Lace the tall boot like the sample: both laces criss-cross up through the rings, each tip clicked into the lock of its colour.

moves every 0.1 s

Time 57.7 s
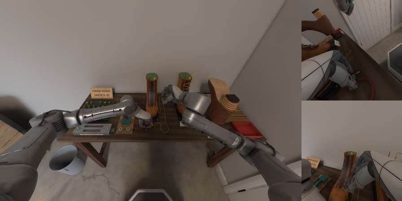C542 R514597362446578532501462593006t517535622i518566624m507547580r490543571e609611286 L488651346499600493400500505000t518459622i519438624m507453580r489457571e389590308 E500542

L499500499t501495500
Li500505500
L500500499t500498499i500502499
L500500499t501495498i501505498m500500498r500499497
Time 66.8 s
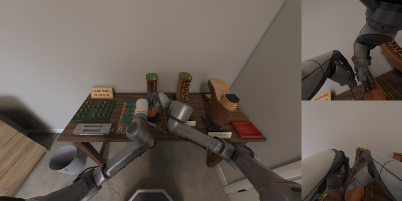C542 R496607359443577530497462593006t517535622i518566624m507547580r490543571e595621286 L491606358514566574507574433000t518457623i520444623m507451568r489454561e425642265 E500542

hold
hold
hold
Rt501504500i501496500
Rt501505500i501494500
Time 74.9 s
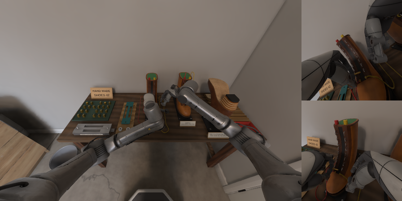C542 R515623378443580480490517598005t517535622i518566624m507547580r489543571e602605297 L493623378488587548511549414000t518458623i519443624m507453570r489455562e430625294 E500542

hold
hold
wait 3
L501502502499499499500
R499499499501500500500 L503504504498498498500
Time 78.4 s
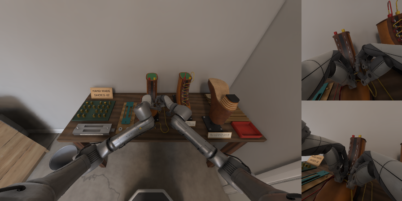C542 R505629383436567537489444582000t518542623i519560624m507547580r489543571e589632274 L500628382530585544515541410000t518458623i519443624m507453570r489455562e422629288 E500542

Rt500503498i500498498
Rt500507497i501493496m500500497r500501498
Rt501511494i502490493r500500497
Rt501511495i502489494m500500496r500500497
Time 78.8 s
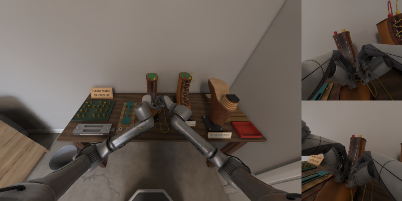C542 R505629383436567537489444582000t519544622i519558623m507547577r489544569e589632274 L500628382530585544515541410000t518458623i519443624m507453570r489455562e423629288 E500542

Rt501511496m500500497r500500497
Rt501511496m500500497r500500497 Lt500497498i500502498m499500502r500501502
Rt501511496m500500497r500500497 Lt500503499i500496499r500501506
Rt501509496i502492496m500500497r500501497 Lt499507499i499491500m499500508
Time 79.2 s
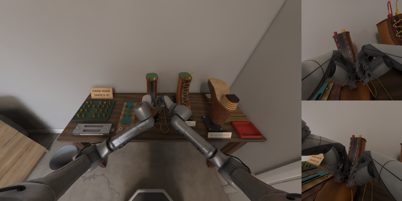C542 R505629383436567537489444582000t519544622i519558623m507547574r489544565e589632274 L500628382530585544515541410000t518459622i519441623m507453572r489456566e423629288 E500542

Rt500505498i501495498m500500497r500501497 Lt499507500i499491500r500501506
Rt500504498i501496499m500500497r500501497 Lm500499504r500501504
Rt500504498m500500497 Lm500500502
Rt500504498m500501497r500501498 Lm500500502
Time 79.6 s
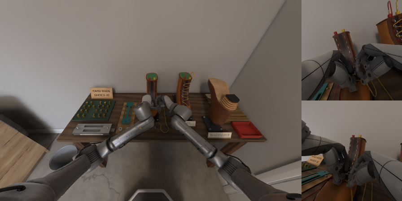C542 R505629383436567537489444582000t519544622i520557623m507547570r489545562e589632274 L500628382530585544515541410005t517464622i519433623m507452578r489457571e422629288 E500542

Rt500505498i500496498
R500499499 L499498498
R502499499 L499496497m500500501
R506499499500501499500 L499492495i500501500
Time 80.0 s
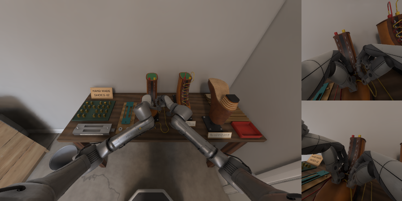C542 R505629383436567537489444582000t519544623i519557623m507548568r489546561e589632274 L499628382530585544515541410005t517465622i519433623m507453580r489457571e422629288 E500542

R509498499500502499500 L500489493501500500500
R514496497499504498500 L502488492504501500500e497499500
R518494496499507496500 L506490491508502500500e497502497
R522492495499508495500 L510492490515502501500e498507490
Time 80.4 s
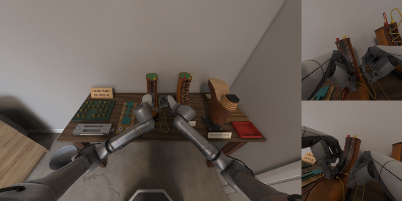C542 R513627382441570541493446584000t519544623i519557623m507548568r489546561e591632271 L501623379530581551513549414005t517465622i519434624m507453580r489457571e421629287 E500542

R522491494499508495500t500506497r500501500 L513496491519503501500
R522490493498507495500t500505497i501497498 L516500493518504501500
R520491493498507496500t500506497i501496498 L515502496515503501500
R515493495499505497500t500505498 L512503498509502500500
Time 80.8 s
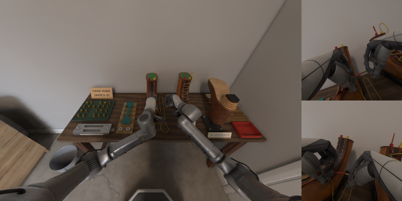C542 R522624380450575545498448585000t519544622i520558623m507548568r489547561e593633268 L507622377531567567509568427005t517465622i519434624m507453580r489457571e422633282 E500542

R508496497500503498500t500505498 L508502499
R503497499t500505498i500496498 L503500500
R501498499500500499500t500505498
Rt500505498
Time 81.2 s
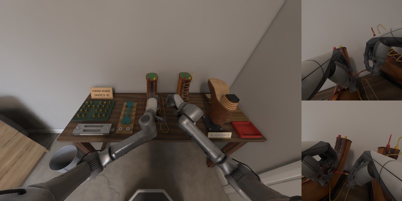C542 R524623380452575545499448585000t519544622i519558623m507548568r489547561e594633267 L509623378532566568509569428005t517465622i519434624m507453580r489457571e424634281 E500542

Rt500505498
hold
L500500500
L501503503500500501500
L502505505500499502500
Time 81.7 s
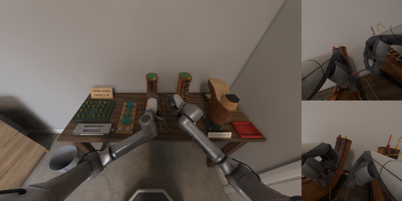C542 R524623380452576545499448585000t519544622i519558623m507548568r489547561e594632268 L509624379531567568508569428005t517465622i519434624m507453580r489457571e424634281 E500542

L503506507500499503500
R499499499 L503505506500499502500
L502503503
hold
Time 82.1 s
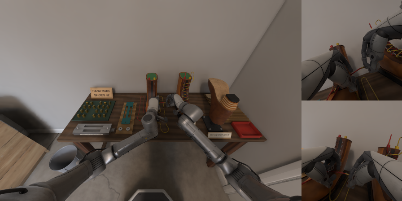C542 R524623380452576545499448585000t519544622i519558623m507548568r489547561e594633268 L510626381529568568508569428005t517465622i519434624m507453580r489457571e427633283 E500542

hold
Rt500505498 Lt500498500i500502500
Rt500505498 Lt501495500i500505500
Rt500505498
Rt500505498i501497499 Lt501495500i501505500
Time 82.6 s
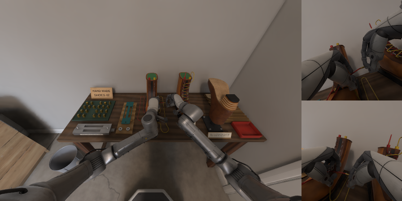C542 R524623380452576545499448585000t519544622i519558623m507548568r489547561e594633268 L510626381529568568508569428000t518460622i519437624m507453580r489457571e427633282 E500542

Rt500505498 Lt501495500i501505500
Rt500505498 Lt501495500i501505500
Rt500506497i501496498 Lt501495500i500505500
Rt500506497 Lt501495500i500505499
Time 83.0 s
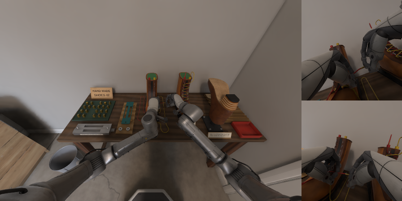C542 R524623380452576545499448585000t519544622i520558624m507548568r489547561e594633268 L510626381529568568507569428000t518457623i519441625m507453580r489457571e427633283 E500542

Rt500506498 Lt501494500i500506499
Rt500505498 Lt501493499i501506498
Rt500505498 Lt501495497i501505497m500500499
Rt500505497i500495498 Lt501491496i502509495m500500497r500499497
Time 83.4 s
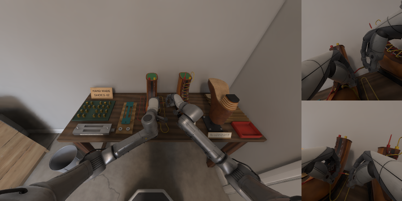C542 R524623380452576545499448585000t519544622i520558624m507548568r489547561e594633268 L510626381529568568507569428000t519455624i519441626m507453580r489457571e427633283 E500542

Rt500505497 Lt501491496i502510495m500500496r500500497
Rt500505498 Lr500500497
Rt500506497 L499499499m500500497r500500497
Rt500506498 L496499500m500500497r500500497e495497503
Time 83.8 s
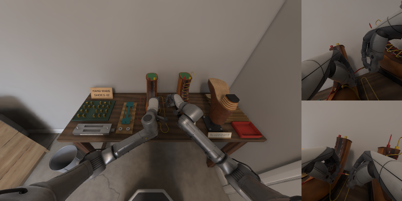C542 R524623380452576545499448585000t519544622i519558624m507548568r489547561e594633268 L510626381529568568508569428000t519455623i520442625m507453576r489456567e426633283 E500542

Rt500506498 L493500500m500500497r500500497
Rt500506498 Lm500500497r500499497
Rt500507497i501494497 Lm500500497r500499497
Rt500508496i501493496 Lm500500497r500499497
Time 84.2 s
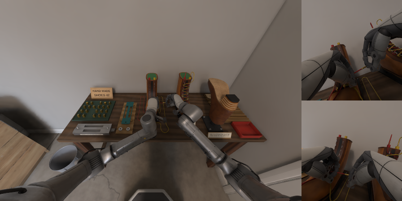C542 R524623380452576545499448585000t519544623i519558624m507548568r489547561e594633268 L509627381529568568507569428000t519454623i520442625m507453572r489455563e425633283 E500542

Rt500509496i501492496 Lm500500497r500499497
Rt500511495i502490495r500500499 Lm500500497
Rt500512494i502490494 Lm500499498r500499499
Rt500512494i502489494m500501499 Lm500499498r500499499
Rt500512494
Rt500512494
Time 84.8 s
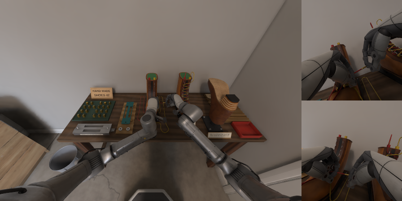C542 R524623380452576545499448585000t519544622i519558624m507549567r489547560e594633268 L509627381529568568507569428000t519454623i520442625m507452568r489454560e425633283 E500542

Rt500512494
Rt500512495
Rt500512495
Rt500512495
Rt500512494
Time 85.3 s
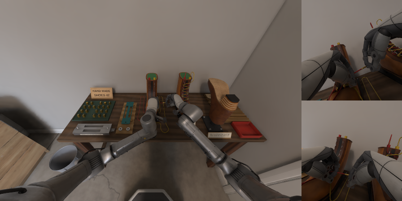C542 R524623380452576545499448585000t519544623i519558624m507549567r489547560e594633268 L509627381529568568507569428000t519454623i520442625m507452568r489454560e425633283 E500542

Rt500512494
Rt500512494
Rt500512494
Rt500512494
Rt500512494
Rt500512494
Rt500510495i502490494
Rt500504498i501496498
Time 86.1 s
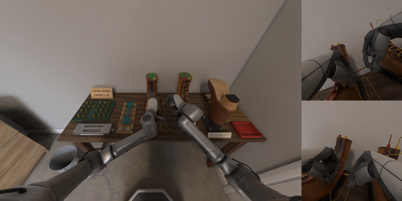C542 R524623380452576545499448585000t519544623i519558624m507549567r489547560e594633268 L509627381529568568507569428000t519454623i520442625m507452568r489454560e425633283 E500542

Rt500499500i500501500
hold
Rt500499500
Rt499497500i499503500m500499504r500499504
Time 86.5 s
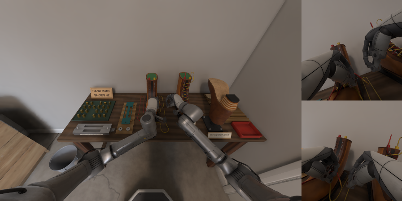C542 R524623380452576545499448585000t518543623i519559624m507549567r489546560e594633268 L509627381529568568508569428000t519454623i520442625m507452568r489454560e425633283 E500542

Rt499494500i499506500m500499506r500497507
Rt499492500i499507500m500497507r500498508
Rm499499506r500498507
Rm499501504
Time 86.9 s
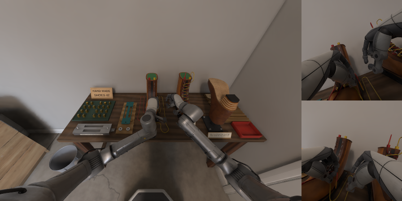C542 R524623380452576545499448585005t517535623i518566624m507547576r489543569e594633267 L509627381529568568508569428000t519454623i520442625m507452568r489454560e425633283 E500542

Rt500499500m499501504r500500503
R502498498
R506496497 L499498498500500501500
R509494495501499498500m500500502 L499497498498502502500
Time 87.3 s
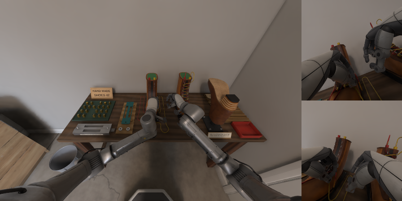C542 R526623379453576545498448585006t517535623i518567624m506547578r489544571e595632267 L509626381528568568507569428000t519454623i520442625m507452568r489454560e425633283 E500542

R511493494503498495500 L499496498496504504500
R507495492508495489500 L499495499494508508500
R501498490512491483500m500500501 L500495500492512512500
R496499489514489479500 L500495500492516514500
